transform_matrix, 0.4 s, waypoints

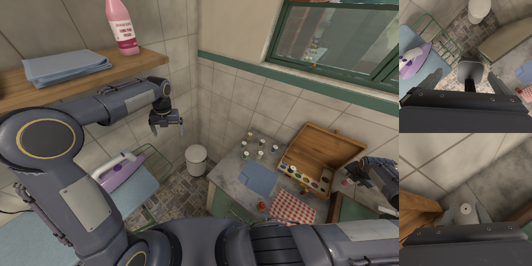R 323 -818 75, 13 -48 -87, -97 -26 0, 47. L 481 122 294, 0 0 -100, 0 -100 0, 110. Base. Camera 52 -5 740, 69 -2 -73, -4 -100 0
right matrix: 0.224 -0.966 0.133 0.323 -0.837 -0.260 -0.481 -0.818 0.499 -0.004 -0.867 0.075; gripper: 0.047
left matrix: 1.000 0.000 -0.002 0.481 0.000 -1.000 0.001 0.122 -0.002 -0.001 -1.000 0.294; gripper: 0.110
base: 0.000 0.000 0.000

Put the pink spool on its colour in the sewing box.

right matrix: 0.222 -0.968 0.120 0.324 -0.840 -0.252 -0.481 -0.819 0.496 0.006 -0.868 0.044
left matrix: 1.000 0.000 -0.001 0.481 0.000 -1.000 0.000 0.122 -0.001 0.000 -1.000 0.294
